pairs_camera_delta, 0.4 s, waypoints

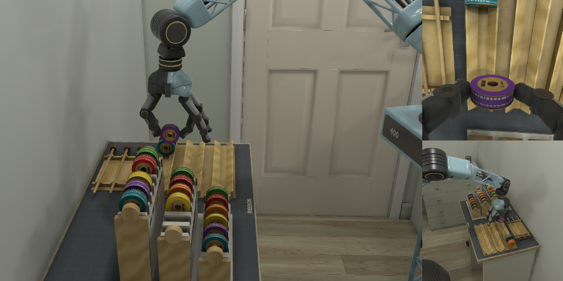R -110 -29 1388, -4 89 46, 100 5 -1, 46, tips 0 -36 175, 30 100 174, 0 33 178, -30 99 174. Base. Camera 727, 0 -90 -44

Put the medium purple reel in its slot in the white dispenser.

position x=+36 y=+5 z=-96 rotation rx=-0.1 ry=+0.8 rz=-1.6 grip=-15 thumb thumb_x=+0 thumb_y=+10 thumb_z=-2 index index_x=+0 index_y=-4 index_z=+2 middle middle_x=+0 middle_y=-14 middle_z=-3 ring ring_x=+0 ring_y=-5 ring_z=+2 | base forward=+0 left=+0 turn_left=+0.0
